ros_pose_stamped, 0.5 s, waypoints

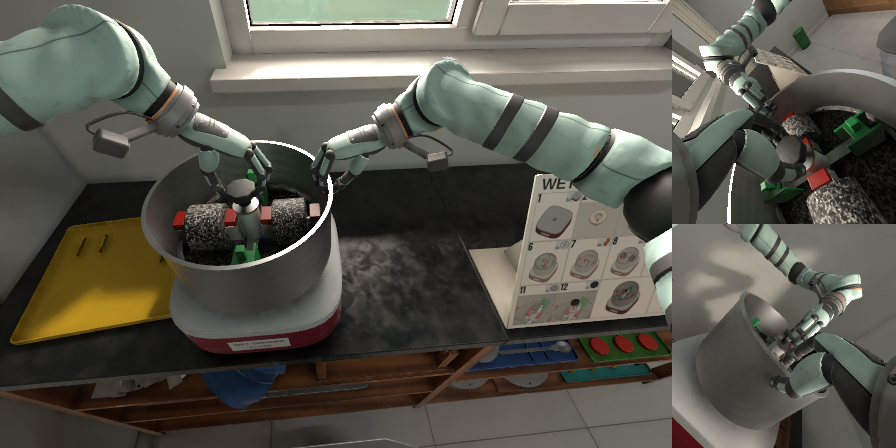R 504 -29 253, -4 37 -93, -10 92 37, 0, tips 12 32 104, 18 44 104, 3 44 105. L 490 103 271, -3 2 -100, -12 99 2, 37, tips 14 -15 105, 18 -65 105, 3 -64 105. Base. Camera 156 -8 563, 66 -7 -75, -8 -100 1
right_pose: {position: {x: 0.5037, y: -0.0289, z: 0.2527}, orientation: {x: 0.055, y: -0.980, z: -0.190, w: 0.010}}
right_gripper: {position: 0.0000}
right_thumb: {thumb_x: 0.0125, thumb_y: 0.0316, thumb_z: 0.1038}
right_index: {index_x: 0.0175, index_y: 0.0437, index_z: 0.1043}
right_middle: {middle_x: 0.0027, middle_y: 0.0441, middle_z: 0.1049}
left_pose: {position: {x: 0.4897, y: 0.1033, z: 0.2711}, orientation: {x: 0.062, y: -0.998, z: -0.011, w: 0.014}}
left_gripper: {position: 0.0367}
left_thumb: {thumb_x: 0.0140, thumb_y: -0.0154, thumb_z: 0.1045}
left_index: {index_x: 0.0180, index_y: -0.0651, index_z: 0.1052}
left_middle: {middle_x: 0.0033, middle_y: -0.0644, middle_z: 0.1048}
base: {forward: 0.0000, left: 0.0000, turn_left: 0.000}

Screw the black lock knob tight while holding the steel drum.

right_pose: {position: {x: 0.5041, y: -0.0292, z: 0.2532}, orientation: {x: 0.055, y: -0.980, z: -0.191, w: 0.011}}
right_gripper: {position: 0.0002}
right_thumb: {thumb_x: 0.0137, thumb_y: 0.0452, thumb_z: 0.0988}
right_index: {index_x: 0.0170, index_y: 0.0366, index_z: 0.1012}
right_middle: {middle_x: 0.0040, middle_y: 0.0387, middle_z: 0.1024}
left_pose: {position: {x: 0.4903, y: 0.1025, z: 0.2705}, orientation: {x: -0.314, y: -0.949, z: -0.009, w: 0.010}}
left_gripper: {position: 0.0220}
left_thumb: {thumb_x: 0.0138, thumb_y: -0.0305, thumb_z: 0.1015}
left_index: {index_x: 0.0174, index_y: -0.0530, index_z: 0.1032}
left_middle: {middle_x: 0.0035, middle_y: -0.0588, middle_z: 0.1036}
base: {forward: 0.0002, left: 0.0000, turn_left: 0.000}
